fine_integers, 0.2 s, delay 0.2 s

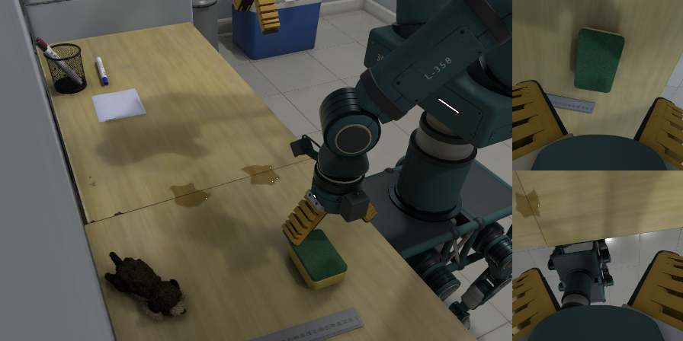R 474 -193 995, 0 0 -100, 0 -100 0, 87. L 560 249 852, 0 0 -100, -100 2 0, 87. Camera 893 639 1381, -35 -68 -64, -90 44 3
47431,-19347,99452,-31415,1,1,8701,56024,24921,85194,21922,-22469,40,8696

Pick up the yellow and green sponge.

47422,-19349,99457,-31415,0,1,8699,56023,24923,84894,21632,-22730,-18,8702
